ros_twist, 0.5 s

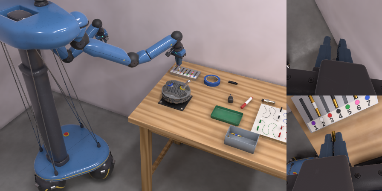R 643 -541 925, 22 0 -98, -7 -100 -2, 7. L 591 129 891, 38 18 -91, 85 -45 27, 16. Base. Camera -926 -1495 2039, 62 50 -61, 62 -78 -2

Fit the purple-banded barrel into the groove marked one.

right_twist: {linear: {x: 0.097, y: 0.146, z: -0.097}, angular: {x: -0.03, y: -0.08, z: 0.46}}
right_gripper: {position: 0.000}
left_twist: {linear: {x: 0.000, y: 0.000, z: 0.000}, angular: {x: 0.00, y: 0.00, z: 0.00}}
left_gripper: {position: 0.016}
cmd_vel: {linear: {x: 0.000, y: 0.000}, angular: {z: 0.000}}
